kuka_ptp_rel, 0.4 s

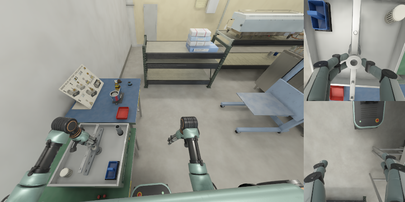R joints -3 -5 109 -6 -106 -92, 395 -214 954, 0 0 -100, 0 100 0, 126, tips 0 -75 146, 12 74 147, -12 74 147. L joints -3 35 112 38 -104 -81, 396 366 1008, 0 -2 -100, 7 100 -2, 28, tips 0 23 145, 12 -22 146, -12 -21 146. Torso joints 900. Base. Camera 132 -4 1661, 67 -5 -74, -7 -100 0

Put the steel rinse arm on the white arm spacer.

R: PTP_REL {A1 -0.02, A2 -0.04, A3 0.03, A4 -0.05, A5 0.00, A6 -0.02}
L: PTP_REL {A1 -0.43, A2 -1.34, A3 -2.17, A4 -1.33, A5 1.85, A6 -1.64}
L: GRIP(12.9)
